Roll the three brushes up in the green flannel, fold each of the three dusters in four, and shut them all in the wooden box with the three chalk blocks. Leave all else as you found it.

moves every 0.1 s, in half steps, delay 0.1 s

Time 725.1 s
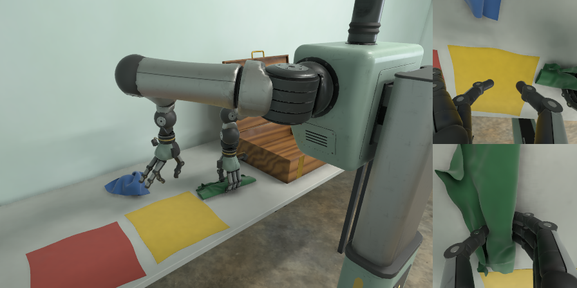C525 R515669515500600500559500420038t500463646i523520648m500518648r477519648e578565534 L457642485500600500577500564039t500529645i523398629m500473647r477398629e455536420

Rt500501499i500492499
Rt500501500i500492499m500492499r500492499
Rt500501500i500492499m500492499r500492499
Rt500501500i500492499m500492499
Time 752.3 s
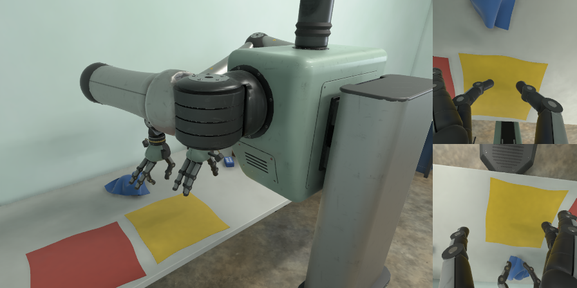C525 R489631461500600500435500424126t500424645i523594636m500574646r477597634e537527505 L448643484500600500577500564039t500529645i523398629m500473647r477398629e434541419

hold
hold
R500506490500502500500t500504500m500496500 L502502500
R498512482500504500500t500503501m500495502 L500504500
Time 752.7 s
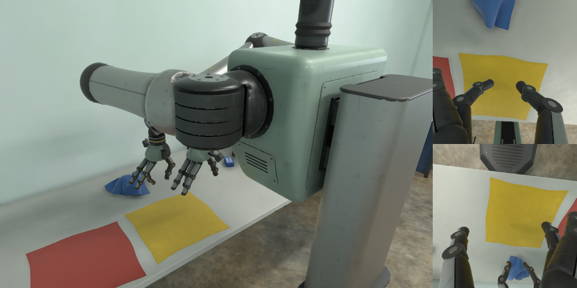C525 R489631460500600500435500424126t500425645i523602629m500573647r477602629e536527504 L448643484500600500577500564039t500529645i523398629m500473647r477398629e434541419

R498514478500506500500t500507503i500497503m500488504r500498502 L498506500500502500500
R498514480t500502500i500501500m500498500r500500499 L498504500
R498514480500504502500t500504499m500499498 L500504500t500499500
R498514478500506502500t500506499m500500498r500501499 L500504500
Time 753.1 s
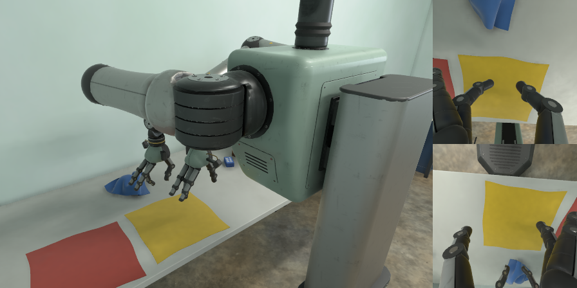C525 R488635456500600500432500427118t500430646i523602630m500566648r477600631e533531502 L447645485500600500578500563039t500529645i523398629m500473647r477398629e434542420

R498514478500506500500t500509499m500496499 L500506500500502500500
R498514480500504500500t500510499 L500506500m500501500
R498516478500504500500t500509499m500493499 L498504500t500497499i500501501m500505499r500501501
R498516478500506500500t500507500m500492500 L498504502t500499500i500499500m500501500r500499500
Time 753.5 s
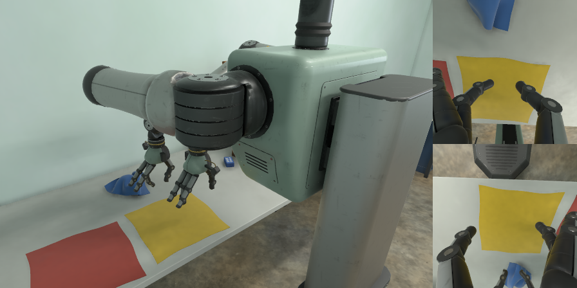C525 R487638451500600500429500429103t500440645i523601631m500561647r477600631e530534500 L447646485500600500578500562037t500528645i523398629m500474646r477398629e435543420

R498514480500506500500t500506500m500490500 L500506500
R498514480500504500500t500505500m500495500 L500506500500502500500m500499500
R498514480500504502500t500506500m500495500 L500504500
R498514480500506502500t500507500m500495500 L500504500
